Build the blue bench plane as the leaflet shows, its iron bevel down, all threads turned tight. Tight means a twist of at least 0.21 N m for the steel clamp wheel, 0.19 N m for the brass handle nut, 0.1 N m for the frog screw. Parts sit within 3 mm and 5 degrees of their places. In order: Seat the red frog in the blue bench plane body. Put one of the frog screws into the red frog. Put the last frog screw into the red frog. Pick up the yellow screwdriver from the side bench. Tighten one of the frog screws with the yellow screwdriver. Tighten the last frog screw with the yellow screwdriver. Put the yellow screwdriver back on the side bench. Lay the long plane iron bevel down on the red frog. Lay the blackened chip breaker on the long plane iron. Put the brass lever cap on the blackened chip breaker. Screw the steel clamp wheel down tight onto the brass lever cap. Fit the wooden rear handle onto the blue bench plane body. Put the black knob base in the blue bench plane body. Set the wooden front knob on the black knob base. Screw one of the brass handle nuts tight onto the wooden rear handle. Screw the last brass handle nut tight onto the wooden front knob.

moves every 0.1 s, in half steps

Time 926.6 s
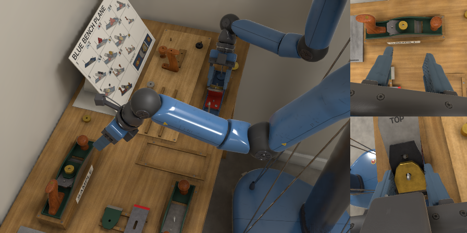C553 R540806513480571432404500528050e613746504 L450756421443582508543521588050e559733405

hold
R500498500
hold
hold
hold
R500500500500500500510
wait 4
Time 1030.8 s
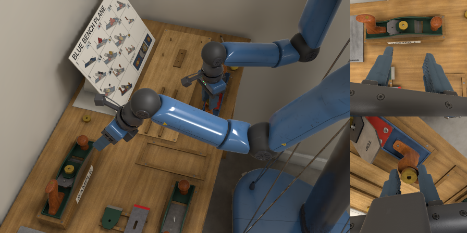C553 R531789481500600500554500416032e606746504 L450756420443582508543521588050e559733405

R502500501499410502500
R500500500500392500500
R500500500500390500500
R500500500500390500500
R500500500500388500500
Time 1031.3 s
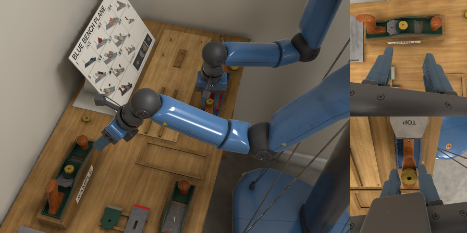C553 R531790481500600500600500491032e606746504 L450756420443582508543521588050e559733405

R500498500500388500500
R500498500500388500500
R500500500500388500500
R502500501500390500500
R500500500499390502500
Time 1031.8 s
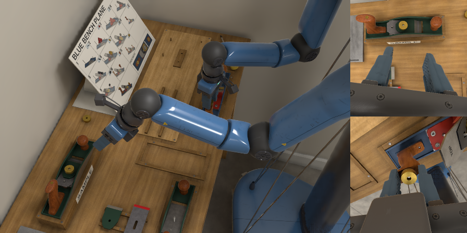C553 R531789481500600500547500588032e606746504 L450756420443582508543521588050e559733405

R500500500499388502500
R500500500500388500500
R500498500500390500500
R500498500500390500500
R502500501502388501500
